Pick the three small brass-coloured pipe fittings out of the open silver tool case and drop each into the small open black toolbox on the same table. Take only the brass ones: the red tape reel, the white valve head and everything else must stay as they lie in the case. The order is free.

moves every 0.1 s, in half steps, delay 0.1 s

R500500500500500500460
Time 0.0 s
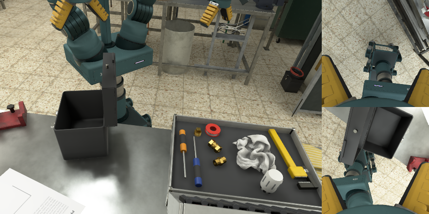C540 R449561403500600500423500436088e395512468 L555573461500600500423500436087e519517538

R515510499500500500460
R540526496500498500460
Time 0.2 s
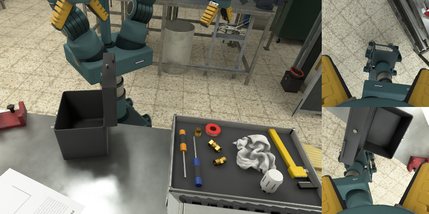C540 R449561403500600500423500436088e395512468 L555573461500600500423500436087e519517538

R565544492500490500500
R584556490498478500500
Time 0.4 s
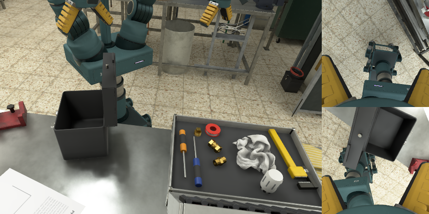C540 R454564403500600500424500435083e397512466 L555573461500600500423500436087e519517538

R592560489498468500463
R592558489498462500500
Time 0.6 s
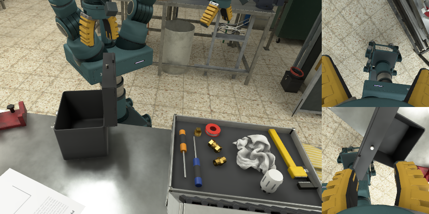C540 R463571401500600500430500428042e402513462 L555573461500600500423500436087e519517538

R588556489496460499500
R585556490496460499500
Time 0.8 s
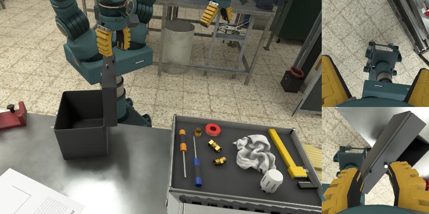C540 R473577400500600499441499419038e409515458 L555573461500600500423500436087e519517538

R585556490496460499500
R585558490498460502500
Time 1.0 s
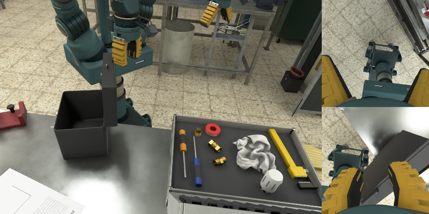C540 R482583399500600498454498411038e416518453 L555573461500600500423500436087e519517538

R584556490498460502500
R584556490496460499500
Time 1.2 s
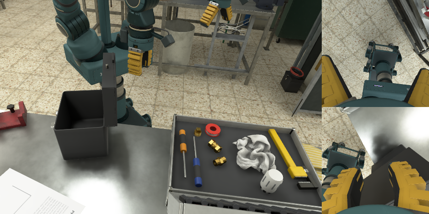C540 R491589398499600497467497406038e423521449 L555573461500600500423500436087e519517538

R587558491496460497500
R586558488496460499500
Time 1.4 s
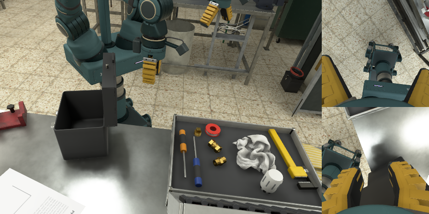C540 R500595397500600496482496402038e430526445 L555573461500600500423500436087e519517538

R584558490498460500500
R582558490498462500500
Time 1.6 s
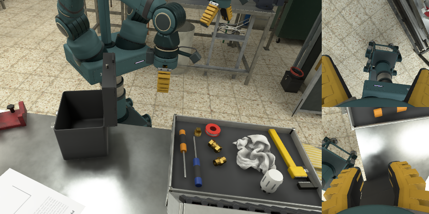C540 R510601396500600495497495400038e438531442 L555573461500600500423500436087e519517538

R582560490496460499500
R584562488496460499500
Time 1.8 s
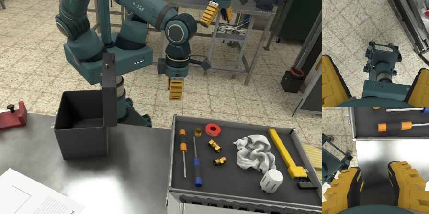C540 R518607395501600495511495401038e445537439 L555573461500600500423500436087e519517538

R584566488496466499500
R586570488498476500500
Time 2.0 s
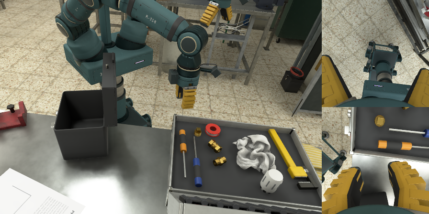C540 R527614394501600494525494403038e453545437 L555573461500600500423500436087e519517538

R576568488498486500500
R553558488
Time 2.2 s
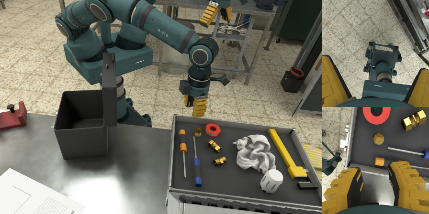C540 R536622393502600494533494406038e461555436 L555573461500600500423500436087e519517538

R528538491
hold
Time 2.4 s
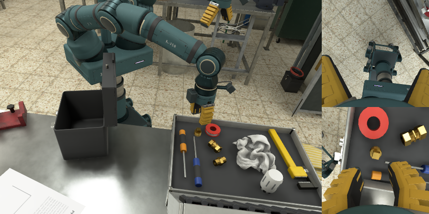C540 R541628391502600494534494406038e468564437 L555573461500600500423500436087e519517538

R502500498
hold
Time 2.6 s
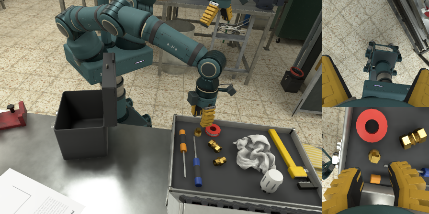C540 R542628391502600494533493406038e469566437 L555573461500600500423500436087e519517538

hold
R500516500
